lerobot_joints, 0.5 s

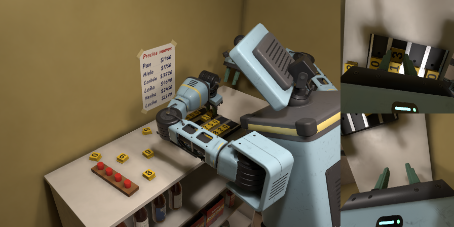R joints 128 34 -95 57 -62 94 -72, 614 -253 114, -5 34 -94, 99 13 0, 44. L joints 113 15 -79 89 -94 80 -9, 525 -43 51, 17 -33 -93, -98 -13 -13, 33. Torso joints 443. Base. Camera -335 820 766, 70 -50 -52, -59 -81 -1
{"right_j1.pos": 127.8, "right_j2.pos": 34.3, "right_j3.pos": -95.2, "right_j4.pos": 57.4, "right_j5.pos": -62.0, "right_j6.pos": 94.0, "right_j7.pos": -71.7, "right_grip.pos": 40, "left_j1.pos": 112.9, "left_j2.pos": 14.8, "left_j3.pos": -79.2, "left_j4.pos": 89.5, "left_j5.pos": -94.1, "left_j6.pos": 79.9, "left_j7.pos": -9.2, "left_grip.pos": 30, "t1.pos": 442.6, "forward.pos": 0.0, "left.pos": 0.0, "turn_left.pos": 0.0}

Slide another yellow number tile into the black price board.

{"right_j1.pos": 127.8, "right_j2.pos": 34.4, "right_j3.pos": -95.2, "right_j4.pos": 57.5, "right_j5.pos": -62.0, "right_j6.pos": 94.0, "right_j7.pos": -71.6, "right_grip.pos": 40, "left_j1.pos": 111.9, "left_j2.pos": 15.2, "left_j3.pos": -79.8, "left_j4.pos": 90.3, "left_j5.pos": -95.1, "left_j6.pos": 79.1, "left_j7.pos": -8.9, "left_grip.pos": 22, "t1.pos": 442.5, "forward.pos": 0.0, "left.pos": 0.1, "turn_left.pos": 0.0}
